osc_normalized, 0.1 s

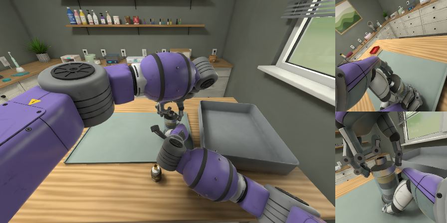R 589 -4 29, 64 40 -65, 60 -80 10, 57, tips 16 10 124, 24 77 126, 7 87 125, -10 43 56. L 589 -6 122, 0 -1 -100, -45 -89 0, 62, tips 15 -8 124, 23 -85 125, 7 -85 125, -10 -41 66. Base. Head 1 35. Camera 179 1 435, 81 1 -58, 1 -100 0

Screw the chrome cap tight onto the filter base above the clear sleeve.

[0.000, 0.000, 0.000, 0.000, 0.000, 0.000, 0.13, 0.000, 0.000, 0.000, 0.000, 0.000, 0.000, 0.000, 0.000, 0.000, 0.000, 0.000, 0.000, 0.003, -0.002, 0.000, -0.004, -0.004, 0.194, -0.28, 0.000, 0.000, 0.000, 0.000, 0.000, 0.000, 0.000, 0.000, 0.000, 0.000, 0.000, 0.000, 0.000, 0.000, 0.000, 0.000, 0.000]
